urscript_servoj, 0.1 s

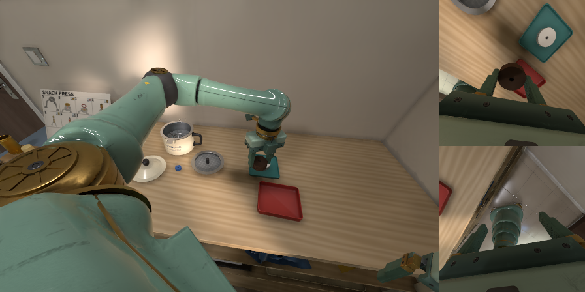R joints 104 41 -103 122 -117 96 -130, 382 -152 190, 0 0 -100, 0 -100 0, 110. L joints 93 51 -97 102 118 -100 145, 469 259 157, -1 1 -100, 89 -46 -1, 53. Torso joints 383. Base. Head 48 42. Camera 107 62 577, 50 55 -67, 74 -67 0
servoj([1.8116, 0.7198, -1.8001, 2.1266, -2.0483, 1.6820, -2.2604]) # right
rq_move(0) # right
servoj([1.6296, 0.8824, -1.6845, 1.7865, 2.0649, -1.7510, 2.5377]) # left
rq_move(133) # left
set_torso([0.383])
set_base([0.000, 0.000, 0.0000])
set_head([0.8363, 0.7315])

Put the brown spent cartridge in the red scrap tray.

servoj([1.6115, 0.7309, -1.6918, 1.7257, 2.0453, -1.7290, 2.5857]) # left
rq_move(159) # left
set_base([0.000, 0.000, 0.0003])
set_head([0.8337, 0.7315])
